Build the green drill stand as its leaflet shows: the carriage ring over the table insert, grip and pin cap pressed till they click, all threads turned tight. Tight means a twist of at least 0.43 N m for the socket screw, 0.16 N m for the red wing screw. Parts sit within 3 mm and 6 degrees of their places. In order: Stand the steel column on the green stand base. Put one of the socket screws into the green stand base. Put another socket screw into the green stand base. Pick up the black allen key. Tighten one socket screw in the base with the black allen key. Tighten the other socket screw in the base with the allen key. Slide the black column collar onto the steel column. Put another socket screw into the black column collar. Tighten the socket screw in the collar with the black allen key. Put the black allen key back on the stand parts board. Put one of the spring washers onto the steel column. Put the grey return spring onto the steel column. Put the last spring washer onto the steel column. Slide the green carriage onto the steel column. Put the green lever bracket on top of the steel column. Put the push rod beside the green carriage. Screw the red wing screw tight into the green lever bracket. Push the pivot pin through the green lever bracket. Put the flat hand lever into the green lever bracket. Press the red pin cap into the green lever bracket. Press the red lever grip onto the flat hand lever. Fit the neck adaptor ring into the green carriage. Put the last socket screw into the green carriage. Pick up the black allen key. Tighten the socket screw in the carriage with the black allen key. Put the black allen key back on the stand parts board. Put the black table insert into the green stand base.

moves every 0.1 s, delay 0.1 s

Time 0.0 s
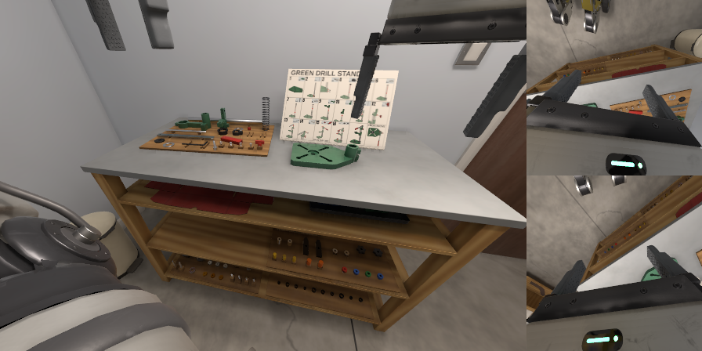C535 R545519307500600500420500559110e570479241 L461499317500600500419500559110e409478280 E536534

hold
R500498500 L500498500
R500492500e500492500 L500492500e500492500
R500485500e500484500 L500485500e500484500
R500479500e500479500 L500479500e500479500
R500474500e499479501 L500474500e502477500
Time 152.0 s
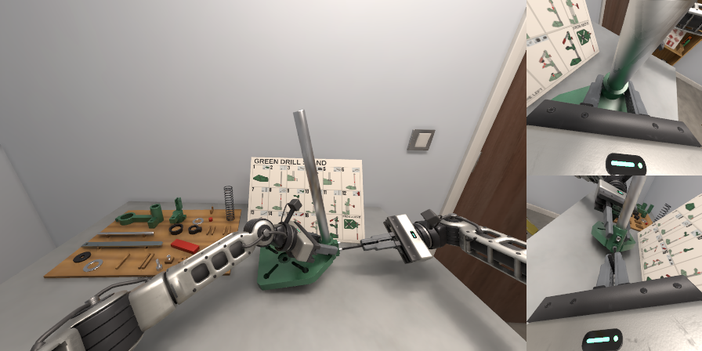C521 R566587345404528506490448585004e616558270 L546589348589539522528491404038e441577291 E495521

hold
R500499500484505501500
R500499501468510502500e501493502
R500499502462512503500
R500499502461512503500
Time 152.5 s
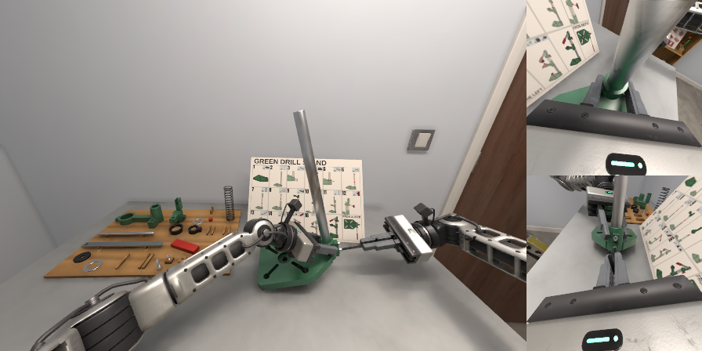C521 R566587345404528506499476597004e617557271 L546589348589539522528491404038e441577291 E495521

R500499502461512502500
R500500502461511502500
R500500502461511503500
R500501502461512503500
R500500501461512502500
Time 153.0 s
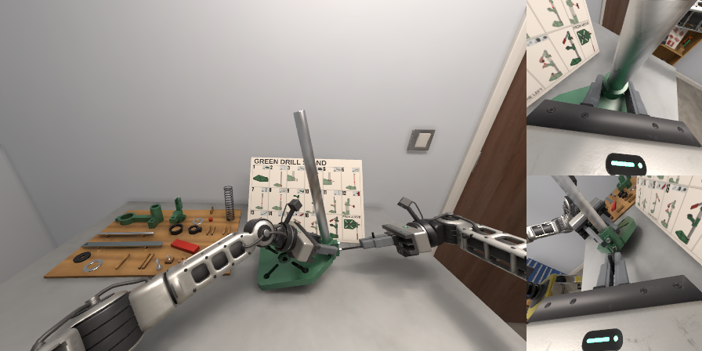C521 R566587346404527506519548586004e616556273 L546589348589539522528491404038e441576291 E495521

R500500501461512502500
R501501501461512503500
R501502501461512503500e500495502
R500501501461512502500
R500501501461511502500
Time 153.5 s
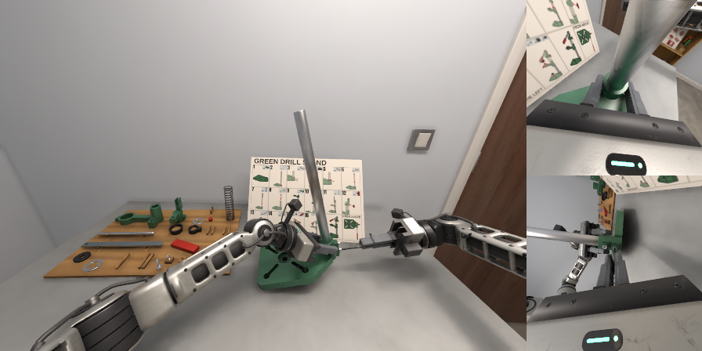C521 R566588347404527506528592527004e616554274 L546589348589539523528491404038e441576291 E495521

R500501500461512503500
R501502499460512503500
R501502499461512502500
R500501499461511502500
R500501499461512502500
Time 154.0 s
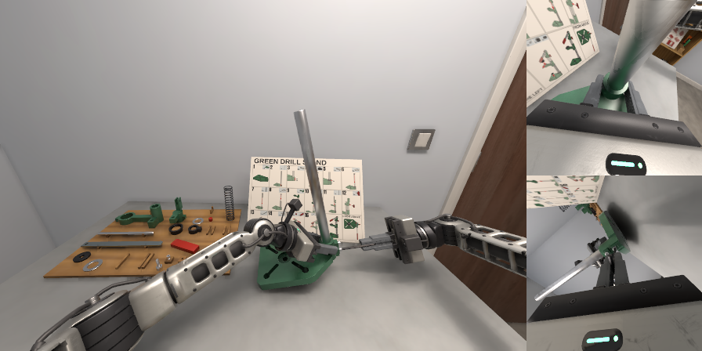C521 R566589347404528506521585452004e616552274 L546589348589539522528491404038e441576291 E495521

R500501499461512502500e501494500
R500501498461512502500
R500501498461511503500
R500501498460511503500
R500500498460511502500
